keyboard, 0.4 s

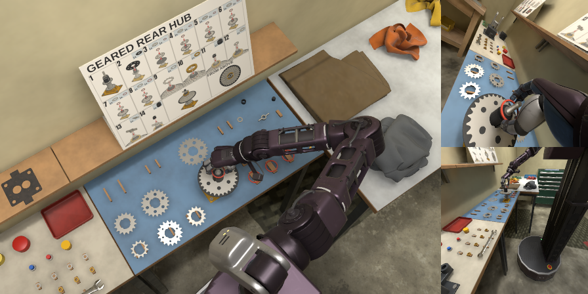R -14 1311 496, -15 99 -1, -99 -15 0, 37, tips 13 14 104, 20 64 105, 5 63 105, -8 34 51, -18 33 47. Base. Camera 2256, -1 92 40, 100 1 0

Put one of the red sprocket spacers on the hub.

> d1 f12 x15
